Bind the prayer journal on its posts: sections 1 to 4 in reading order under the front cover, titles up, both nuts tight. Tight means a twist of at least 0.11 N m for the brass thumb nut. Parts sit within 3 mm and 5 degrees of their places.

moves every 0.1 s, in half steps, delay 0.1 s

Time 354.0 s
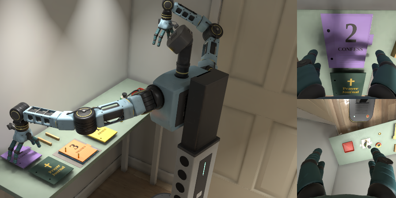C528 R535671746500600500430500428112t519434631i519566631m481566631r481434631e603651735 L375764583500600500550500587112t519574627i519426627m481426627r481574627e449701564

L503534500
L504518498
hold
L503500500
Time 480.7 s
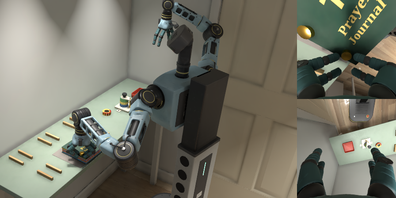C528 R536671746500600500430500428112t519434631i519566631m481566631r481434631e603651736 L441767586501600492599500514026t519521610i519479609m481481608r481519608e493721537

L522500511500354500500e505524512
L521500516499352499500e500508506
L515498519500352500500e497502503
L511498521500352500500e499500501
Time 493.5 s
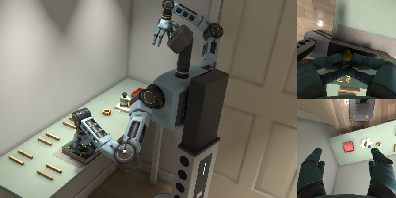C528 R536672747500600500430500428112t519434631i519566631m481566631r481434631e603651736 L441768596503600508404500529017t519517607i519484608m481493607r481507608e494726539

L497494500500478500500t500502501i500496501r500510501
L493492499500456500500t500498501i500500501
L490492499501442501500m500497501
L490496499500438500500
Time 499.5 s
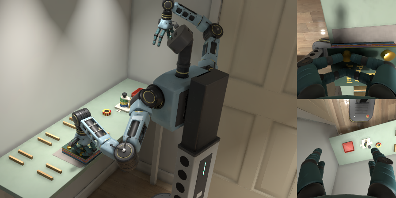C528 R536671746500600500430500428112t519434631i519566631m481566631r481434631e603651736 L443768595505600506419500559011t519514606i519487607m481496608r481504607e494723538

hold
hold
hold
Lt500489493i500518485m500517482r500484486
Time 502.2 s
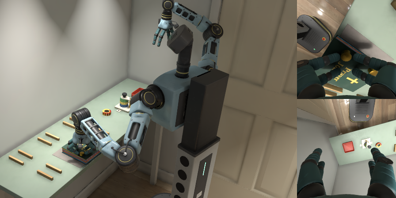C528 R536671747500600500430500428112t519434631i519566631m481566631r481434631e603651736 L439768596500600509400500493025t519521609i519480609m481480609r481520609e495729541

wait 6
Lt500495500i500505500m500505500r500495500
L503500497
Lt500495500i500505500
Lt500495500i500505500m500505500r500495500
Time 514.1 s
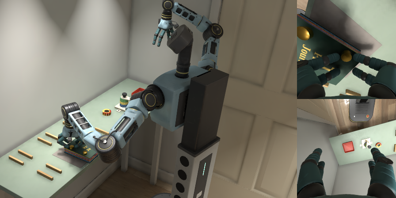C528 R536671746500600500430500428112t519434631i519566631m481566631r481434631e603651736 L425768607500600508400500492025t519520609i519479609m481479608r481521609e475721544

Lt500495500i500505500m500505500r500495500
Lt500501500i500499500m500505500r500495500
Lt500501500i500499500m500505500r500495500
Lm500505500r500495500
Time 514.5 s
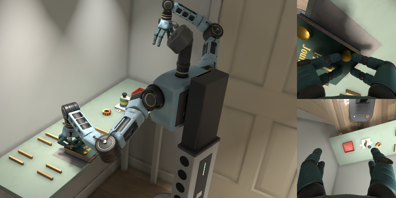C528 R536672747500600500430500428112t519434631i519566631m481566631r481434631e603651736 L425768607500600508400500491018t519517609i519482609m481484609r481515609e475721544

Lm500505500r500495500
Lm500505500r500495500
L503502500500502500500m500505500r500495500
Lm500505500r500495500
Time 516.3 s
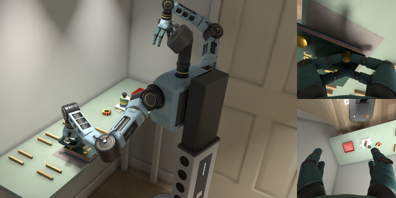C528 R536672747500600500430500428112t519434631i519566631m481566631r481434631e603651736 L426768607502600508401500513010t519513606i519486607m481496606r481504606e474720544

L507498498500530500500
hold
L503500500
hold
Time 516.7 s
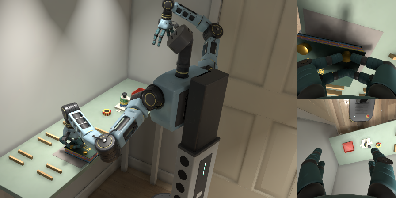C528 R536671746500600500430500428112t519434631i519566631m481566631r481434631e603651736 L427768607503600508404501528012t519514607i519486607m481495606r481504607e474719544

hold
L506500500501516501500
L507500498501532501500
L510500498500546500500
L510502498500548500500
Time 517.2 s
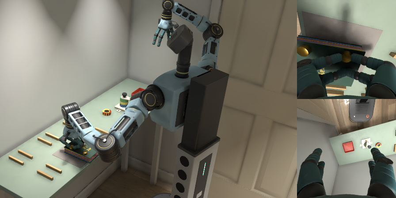C528 R536671746500600500430500428112t519434631i519566631m481566631r481434631e603651736 L427768607503600508406500534013t519515607i519485607m481495606r481504607e474719544

L508500500500536500500t500491494i500513490m500517486r500483485
Lt500493495i500507498m500518485r500482484
Lt500500505i500497509m500501502r500500502
Lt500499505i500498509
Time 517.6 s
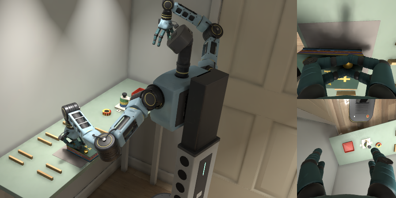C528 R536672747500600500430500428112t519434631i519566631m481566631r481434631e603651736 L428768607505600507416500554000t519507604i519496600m481495607r481504608e474718543

Lt500498503
Lt500498499i500501501m500505496r500494496
Lt500493494i500509493m500513489r500487489
L501498499t500489489i500515486m500519482r500481481
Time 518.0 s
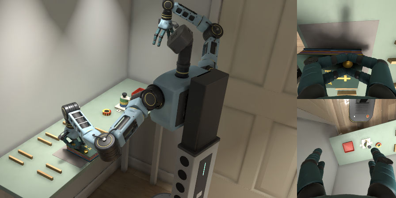C528 R536671746500600500430500428112t519434631i519566631m481566631r481434631e603651736 L428768606505600507416500555000t519507609i519494608m481494610r481506610e474718543

L501498499t500489489i500515486m500519481r500481480
Li500513488m500518482r500482481
Lt500491490i500512488m500517481r500483481
Li500511489m500516482r500484482
Lt500493492i500509490m500514483r500486483
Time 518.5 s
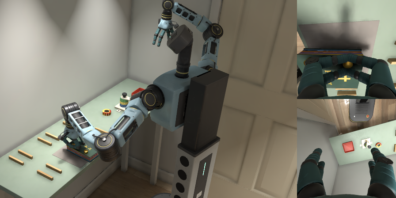C528 R536671746500600500430500428112t519434631i519566631m481566631r481434631e603651736 L428768606505600507416500554000t519506607i519497604m481495608r481505609e474718543

Lt500502499i500499499m500503494r500497493
Lt500519506i500480508m500482504r500517504
L503498500t500526508i500470510m500470507r500530507
Lt500523506i500473509m500473507r500527507
Lt500517505m500484503r500516503
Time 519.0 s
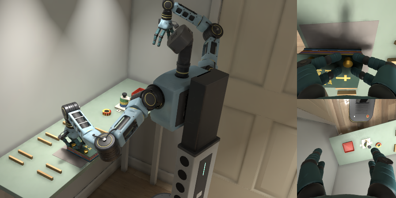C528 R536671746500600500430500428112t519434631i519566631m481566631r481434631e603651736 L428767606505600507416500554029t519523611i519478611m481477612r481523613e474718543

L500504500t500511503i500490503m500494501
Lt500509503m500497500r500502500
Lm500498500
Li500494502
Lt500507502i500494502m500499500r500501500
hold
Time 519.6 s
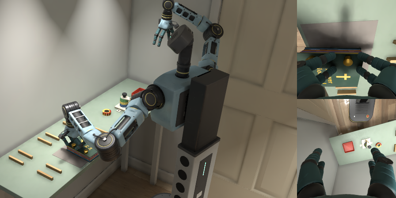C528 R536672747500600500430500428112t519434631i519566631m481566631r481434631e603651736 L428767606504600507416500554043t519530614i519470614m481470614r481530614e474718543

L500500500t500507502i500495502
L500484497
L497460495t500506502i500495502m500500501r500499500
L492428482t500503500i500498501m500500501r500499500
L487404467t500499498i500501499m500501500r500499500
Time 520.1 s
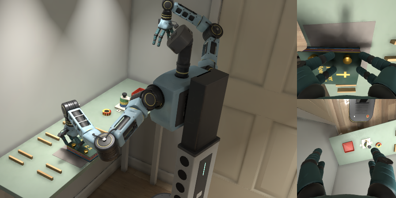C528 R535672747500600500430500428112t519434631i519566631m481566631r481434631e603651736 L428764606505600507416500554049t519533616i519468616m481470615r481530614e474718543

L477398448t500498498m500500499r500501500e495476493
L469408435t500498499i500502499r500501500e495470490
L468428440e498468487
L475448453e497474492
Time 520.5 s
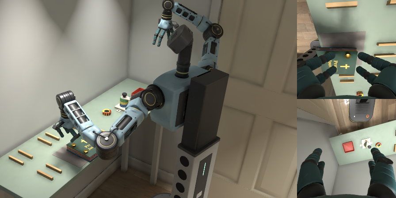C528 R536671746500600500430500428112t519434631i519566631m481566631r481434631e603651735 L424748598505600508416500554045t519530614i519469615m481470614r481530614e474715543

L486470471e497478495
hold
hold
hold
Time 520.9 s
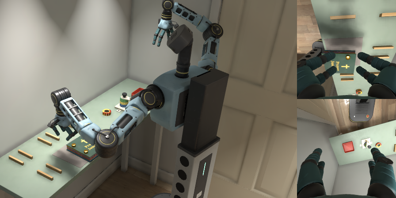C528 R536671746500600500430500428112t519434631i519566631m481566631r481434631e603651736 L421743593505600507416500554044t519530614i519470615m481470614r481530614e473712541

L506510514500486500500t500498498i500502498m500502498r500498498
L510522528500468500500t500494496i500506497m500505498r500495497
L515536543500444500500t500495498i500507497m500507497r500492497
L516544551500426500500t500498498i500502498m500502498r500498498
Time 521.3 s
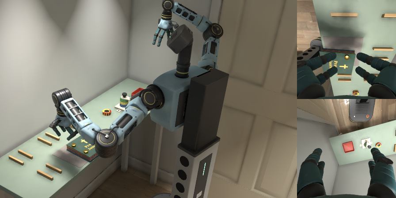C528 R536671746500600500430500428112t519434631i519566631m481566631r481434631e603651736 L422745596504600508411501546037t519526612i519473613m481473612r481527612e473712542

L516548554500414500500t500499498i500501498m500501498r500499498
L514550553501408501500i500500498m500501498r500500498
L516556551501412501500t500498498i500501498r500498498
L517564550501422501500t500497499i500502498m500503499r500497499
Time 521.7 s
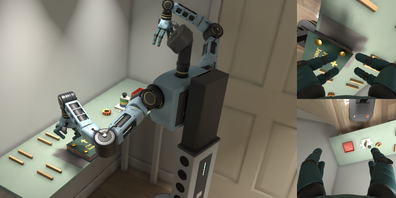C528 R536671747500600500430500428112t519434631i519566631m481566631r481434631e603651736 L424753604500600508400500500033t519524610i519475610m481476610r481525610e472712542

L515566537500446500500i500503499e489492503
L511562523t500495498i500506497m500508497r500493497e492490500
L506546508t500491495i500512493m500514492r500487492
L504530501t500501500i500500501m500499500r500500501
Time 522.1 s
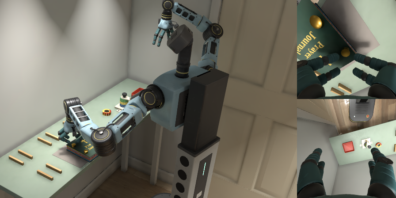C528 R536672747500600500430500428112t519434631i519566631m481566631r481434631e603651736 L426764610498600507404500471024t519520608i519480608m481481608r481520608e470711543

L503514500i500497502
L503506500t500504502r500507504
hold
Lm500499501
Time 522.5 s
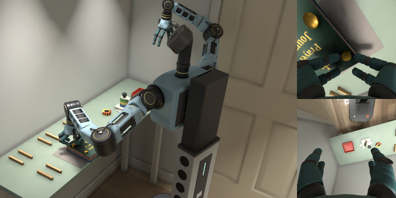C528 R536671746500600500430500428112t519434631i519566631m481566631r481434631e603651735 L426767611498600508404500470026t519521609i519479608m481479608r481521609e470711543

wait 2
L503500500t500495500i500504500m500505500r500495500
L501502501
Lt500495500i500504500m500505500r500495500
L501502501t500496500i500504500m500504500r500495500
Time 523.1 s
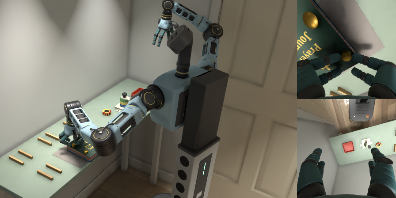C528 R536671746500600500430500428112t519434631i519566631m481566631r481434631e603651735 L426767611498600508404500471019t519517609i519482609m481482609r481518609e470711543

Lt500499499i500501499m500501499r500498499
Lt500498498i500504497m500503497r500497497
L501500499t500497497i500506496m500504496r500496496
L497498497501498501500
L491498492t500496498i500506497m500504498r500497498
L484500488500496500500m500502500r500498500
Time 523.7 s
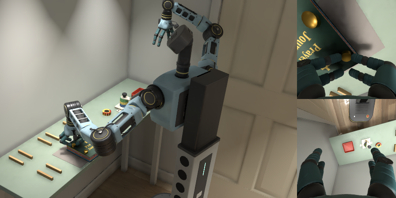C528 R536671746500600500430500428112t519434631i519566631m481566631r481434631e603651735 L426768611498600508404500470016t519516608i519483608m481488606r481512606e470711543

L476500482500494500500t500497499
L472500478500494500500
L470500476500494500500
L470500476500494500500
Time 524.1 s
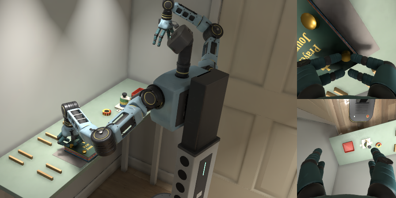C528 R536672747500600500430500428112t519434631i519566631m481566631r481434631e603651736 L423768609497600508405500468015t519515608i519483608m481489605r481510606e470711543

L473500479500494500500
L476500482
L482500487500496500500
L490500491
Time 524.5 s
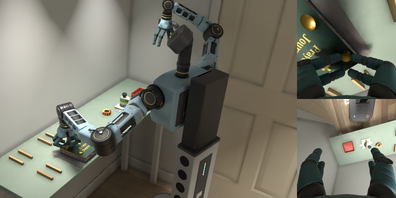C528 R536672747500600500430500428112t519434631i519566631m481566631r481434631e603651736 L418768605498600508407500464015t519515608i519483608m481489606r481510606e470711543

L494500495
hold
hold
hold
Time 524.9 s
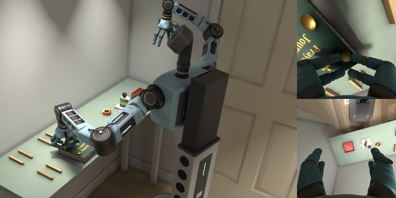C528 R536672747500600500430500428112t519434631i519566631m481566631r481434631e603651736 L417768604497600508407500463015t519515608i519483608m481489606r481510606e470711544

L501500499500500500500
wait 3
Lt500499499i500504498
Lt500499500i500501500
L500500497t500502500i500498500m500498500r500502500
Lt500504500i500496500m500496500r500504500
Lt500508500i500493501m500490501r500510501
Lt500513506i500483509m500484508r500517508
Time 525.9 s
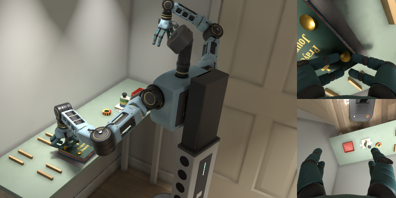C528 R536672747500600500430500428112t519434631i519566631m481566631r481434631e603651735 L416768604497600508407500463022t519518608i519479609m481487606r481513606e470711544

Li500487508m500485508
Li500492505r500510506
L504502501501500501500i500493503r500505502
Li500492503r500503501
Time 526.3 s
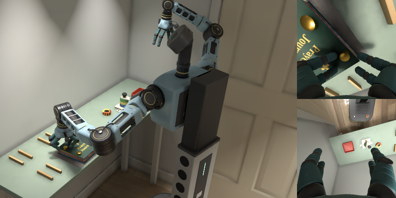C528 R536671746500600500430500428112t519434631i519566631m481566631r481434631e603651735 L416767604498600508407501463040t519529614i519473613m481472613r481528614e469711544

Li500491504
Lt500501500i500491504
L503496500i500491504
L503480500i500490504m500499500
L500456494i500491504
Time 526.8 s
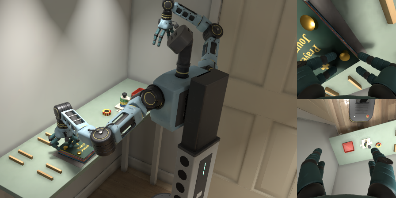C528 R536671746500600500430500428112t519434631i519566631m481566631r481434631e603651736 L416767604497600508407501463042t519530614i519471613m481471614r481530614e470711543

L493422483i500496501
L484402467i500502498
L473396446i500504497
L468408437
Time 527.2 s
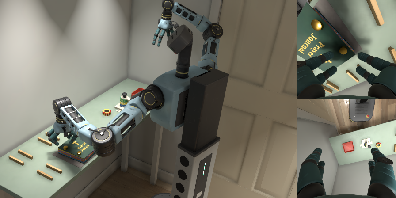C528 R536671746500600500430500428112t519434631i519566631m481566631r481434631e603651735 L415757602497600509407500463047t519530614i519467617m481470614r481530614e470711543

L468428440
L476450455
L487472472
hold
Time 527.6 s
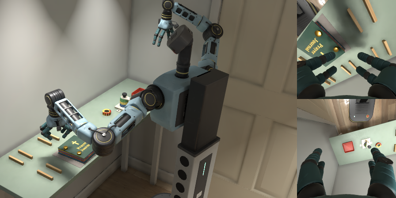C528 R536671746500600500430500428112t519434631i519566631m481566631r481434631e603651736 L410744593497600509407501463044t519530614i519470614m481470614r481530614e470711543

hold
hold
hold
hold
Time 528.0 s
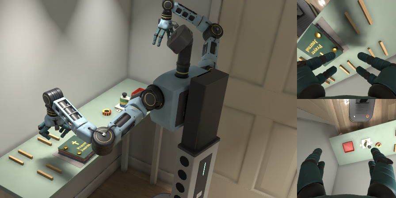C528 R536671746500600500430500428112t519434631i519566631m481566631r481434631e603651735 L409743591497600508407500463044t519530614i519470614m481470614r481530614e470711543

hold
hold
hold
hold
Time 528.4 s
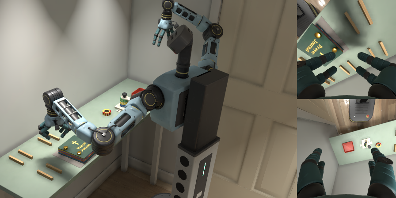C528 R536671746500600500430500428112t519434631i519566631m481566631r481434631e603651735 L409743591497600508407500463044t519530614i519470614m481470614r481530614e470711543

hold
hold
hold
hold
